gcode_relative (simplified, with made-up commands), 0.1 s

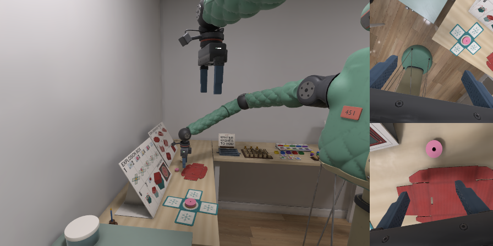R 575 -734 923, 0 0 -100, -32 -95 0, 78. L 633 -110 1444, 0 0 -100, 0 -100 0, 110. Base. Camera 824 419 1457, -21 -96 -20, -98 21 0

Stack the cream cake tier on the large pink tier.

T1 G91 G1 X-3.9 Y-26.4 Z-1.8
